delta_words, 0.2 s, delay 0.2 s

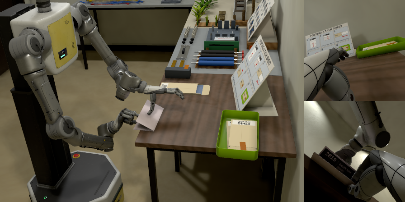R -130 994 1579, 93 0 -36, 0 -100 0, 0, tips 16 38 134, 19 54 134, 7 49 67, -11 46 60. L 6 939 1565, 37 87 -32, -93 35 -13, 104, tips 6 39 114, 25 -142 112, 7 -142 113, -11 -143 108. Base. Camera 1000, -4 49 87, 100 7 0

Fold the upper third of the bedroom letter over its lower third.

R right 0 open 16t498488500i497518501m500499507r500498507 L right 0t500501499m499500500r500501501 B500500500
